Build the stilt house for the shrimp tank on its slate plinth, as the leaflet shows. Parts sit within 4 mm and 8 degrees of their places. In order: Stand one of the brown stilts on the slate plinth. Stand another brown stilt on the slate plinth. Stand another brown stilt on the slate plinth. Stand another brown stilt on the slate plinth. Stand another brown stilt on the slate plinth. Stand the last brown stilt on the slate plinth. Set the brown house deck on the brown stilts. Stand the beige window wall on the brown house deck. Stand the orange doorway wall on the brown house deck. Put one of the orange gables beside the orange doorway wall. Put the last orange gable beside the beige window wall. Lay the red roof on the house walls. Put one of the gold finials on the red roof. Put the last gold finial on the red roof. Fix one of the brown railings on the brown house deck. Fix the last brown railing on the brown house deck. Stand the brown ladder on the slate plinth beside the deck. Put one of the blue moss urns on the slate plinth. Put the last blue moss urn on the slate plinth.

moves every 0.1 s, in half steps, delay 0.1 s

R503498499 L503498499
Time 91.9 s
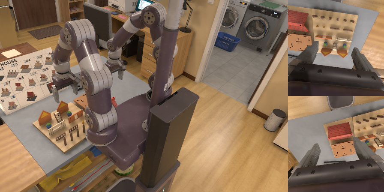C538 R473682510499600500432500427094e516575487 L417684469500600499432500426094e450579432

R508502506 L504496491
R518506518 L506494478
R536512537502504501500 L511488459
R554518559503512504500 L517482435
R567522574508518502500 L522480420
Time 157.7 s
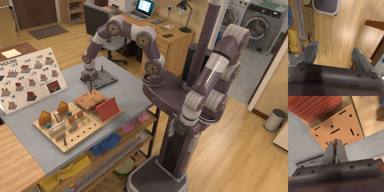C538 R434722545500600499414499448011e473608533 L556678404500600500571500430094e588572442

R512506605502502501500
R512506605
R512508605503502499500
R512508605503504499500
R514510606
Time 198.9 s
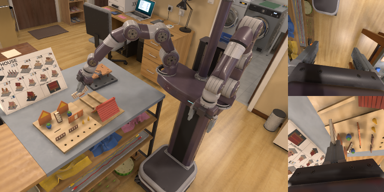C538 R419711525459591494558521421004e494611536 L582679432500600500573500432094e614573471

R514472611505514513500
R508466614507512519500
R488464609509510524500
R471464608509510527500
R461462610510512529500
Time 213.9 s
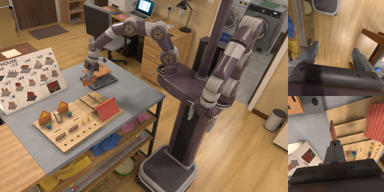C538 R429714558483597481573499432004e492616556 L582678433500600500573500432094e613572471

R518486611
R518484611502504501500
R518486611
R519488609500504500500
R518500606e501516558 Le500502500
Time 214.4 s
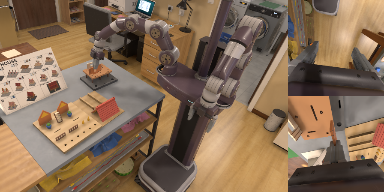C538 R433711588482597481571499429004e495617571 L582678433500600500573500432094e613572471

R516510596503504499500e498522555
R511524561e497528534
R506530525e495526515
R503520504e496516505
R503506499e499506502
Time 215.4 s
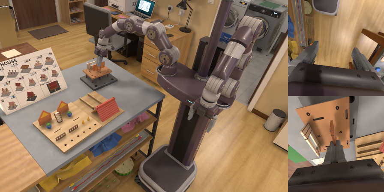C538 R436716606482597482569500428004e495623582 L582678433500600500573500432094e614573471

R500508500
R501508498
R501508498
R503508499
R503510499
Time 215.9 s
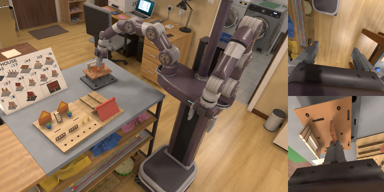C538 R436719606481596481569500428004e494626583 L582678433500600500573500432094e614573471

R503514499
hold
R501502498
hold
hold
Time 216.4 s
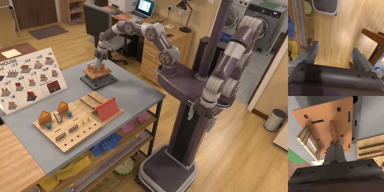C538 R436722606481596482569500428004e494627583 L582678433500600500573500432094e614573471

R503500499499500502516
hold
hold
hold
R501494498
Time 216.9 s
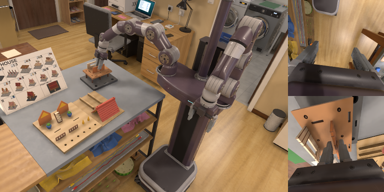C538 R436722606480596481569500428020e494627584 L582678433500600500573500432094e614573471

R501486498
R503478499
R503466499
R500458496
R494454475
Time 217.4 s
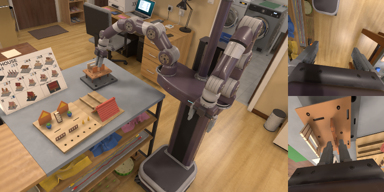C538 R436715605480596481569500428020e495623583 L582678433500600500573500432094e614573471

R488456450500498500500
R483468423501496498500
R477482405
R474488397500496500500
R474492397500496500500
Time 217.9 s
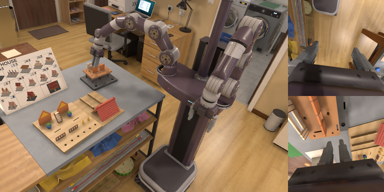C538 R431708587481596482571500429020e494616573 L582678433500600500573500432094e614573471

R474494397500496500500
R474496397499494502500
R476496398
R476494398498496499500
R475494399498496499500
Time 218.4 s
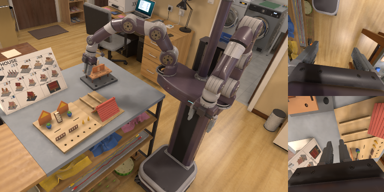C538 R422707556482597481574501432020e490614556 L582678433500600500573500432094e614573471

R474496397499496502500
R474494397499496502500
R475494399499496502500
R476494402500496500500
R478494407500496500500
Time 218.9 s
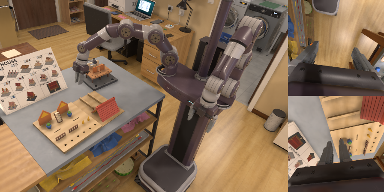C538 R415707531483597481576501435020e486616544 L582678433500600500573500432094e614573471

R482496430
R490496455
R496496480
hold
hold
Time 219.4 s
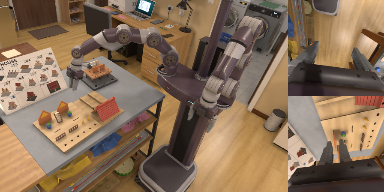C538 R411706517483597481577501436020e483620536 L582678433500600500573500432094e614573471

R504498500
R503498499
hold
B507500500
B519500500
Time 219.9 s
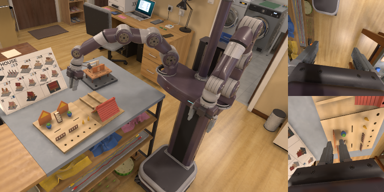C538 R411706517483597480577500436020e483620536 L582678433500600500573500432094e614573471

B532499500
B543499500
B552499500
B556499499
B556499499
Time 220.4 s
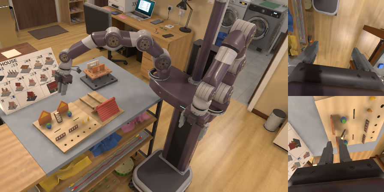C538 R396706502483597480577500436020e470621522 L566678417500600500573500432094e600573458

B554499500
B548499500
B539499500
B528499500
B514500500
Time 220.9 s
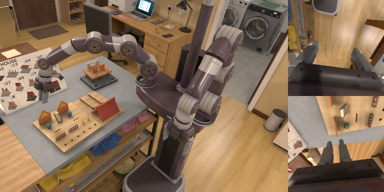C538 R377707483483597481577501436020e451620503 L548679398500600501573500431094e582573439

hold
hold
hold
hold
hold
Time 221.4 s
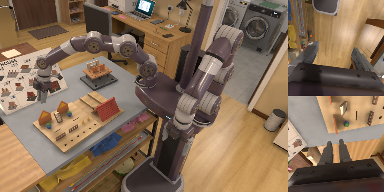C538 R377706483483596480577501436020e449620501 L548678398500600500573500431094e580573436

hold
hold
hold
hold
hold
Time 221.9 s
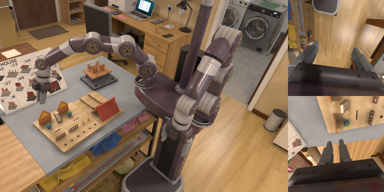C538 R377706483483597480577501436020e449620501 L547678398500600500573500431094e579573436

R502508496
R502518496
R504532495
R504540495499498502500
R504536495
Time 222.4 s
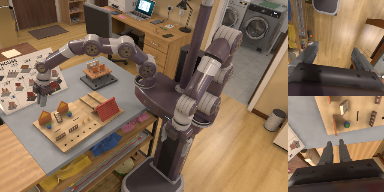C538 R377712481483597480577500436020e448623500 L547678397500600500573500431094e579573436

R504522497
R503510499
hold
hold
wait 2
R504508500
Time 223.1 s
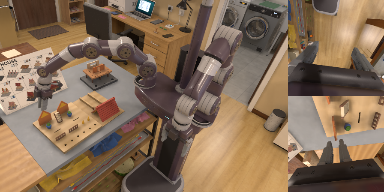C538 R377717481483596480577501436020e447626500 L547678397500600500573500431094e579573436

R504522500
R504536500
R502544501
R502536501
R502522501
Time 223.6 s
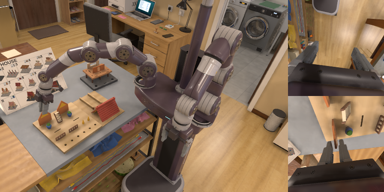C538 R377726481483596480577501437020e445631499 L547678397500600500573500431094e579573436

R504508500
hold
R503496499498500499500
hold
hold
